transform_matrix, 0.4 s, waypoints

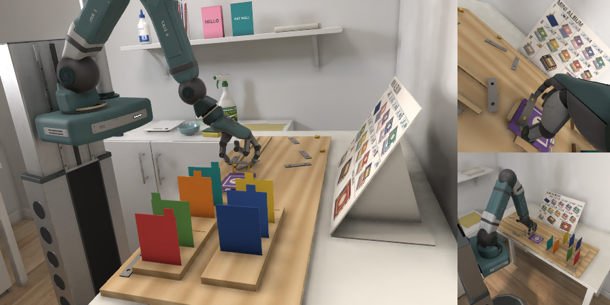R 474 169 70, -4 7 -100, 97 24 -2, 43, tips 14 8 119, 15 87 118, 6 45 63. Base. Camera 992 -650 414, -53 79 -31, 84 53 -9
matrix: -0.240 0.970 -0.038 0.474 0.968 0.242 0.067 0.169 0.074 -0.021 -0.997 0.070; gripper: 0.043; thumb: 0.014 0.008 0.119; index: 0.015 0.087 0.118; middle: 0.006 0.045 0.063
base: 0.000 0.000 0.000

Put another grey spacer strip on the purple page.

matrix: -0.239 0.970 -0.038 0.474 0.968 0.241 0.065 0.170 0.073 -0.021 -0.997 0.059; gripper: 0.027; thumb: 0.013 0.015 0.118; index: 0.016 0.077 0.118; middle: 0.006 0.045 0.062
